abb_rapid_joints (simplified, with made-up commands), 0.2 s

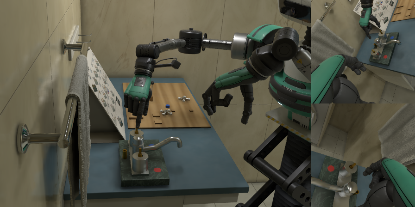R joints 97 49 -84 86 97 -58 -15, 606 -157 171, 0 0 -100, 64 77 0, 52, tips 15 1 125, 15 92 127, 6 43 75, -10 40 66, -22 40 59. L joints 84 45 -40 93 92 -94 -16, 532 175 319, 0 0 -100, -49 87 0, 69, tips 15 -4 125, 24 -89 126, 6 -89 126, -10 -40 66, -21 -39 60. Torso joints 212. Base. Camera 1053 780 669, -43 -81 -39, -89 45 5
T_ROB_R: MoveAbsJ [97.1,48.7,-83.9,86.3,96.9,-58.4,-14.8], v10, fine, tool0;
T_ROB_R: g_MoveTo 51.7;
T_ROB_R: Set_thumb [15.2,0.7,124.7];
T_ROB_R: Set_index [15.0,91.5,126.9];
T_ROB_R: Set_middle [6.4,43.3,74.6];
T_ROB_R: Set_ring [-9.9,40.3,65.8];
T_ROB_R: Set_little [-21.9,39.6,59.2];
T_ROB_L: MoveAbsJ [84.2,45.1,-40.1,93.3,91.5,-93.7,-16.2], v10, fine, tool0;
T_ROB_L: g_MoveTo 69.4;
T_ROB_L: Set_thumb [14.8,-4.5,124.5];
T_ROB_L: Set_index [24.0,-88.9,125.9];
T_ROB_L: Set_middle [6.5,-88.8,125.7];
T_ROB_L: Set_ring [-9.7,-40.3,65.9];
T_ROB_L: Set_little [-21.1,-39.3,59.5];
Set_torso [212.3];
Set_base [0.0,0.0,0.0];

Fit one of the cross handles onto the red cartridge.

T_ROB_R: MoveAbsJ [95.6,57.7,-82.0,94.1,99.9,-60.1,-19.8], v300, fine, tool0;
T_ROB_R: g_MoveTo 41.3;
T_ROB_R: Set_thumb [15.2,11.0,113.0];
T_ROB_R: Set_index [15.0,87.4,120.7];
T_ROB_R: Set_middle [6.4,43.3,74.5];
T_ROB_R: Set_ring [-10.0,40.3,65.5];
T_ROB_R: Set_little [-21.7,39.6,59.2];
T_ROB_L: g_MoveTo 69.3;
T_ROB_L: Set_thumb [14.9,-4.6,124.5];
T_ROB_L: Set_index [24.0,-89.1,125.9];
T_ROB_L: Set_middle [6.5,-89.0,125.7];
T_ROB_L: Set_ring [-9.8,-40.3,65.7];
T_ROB_L: Set_little [-20.9,-39.3,59.5];
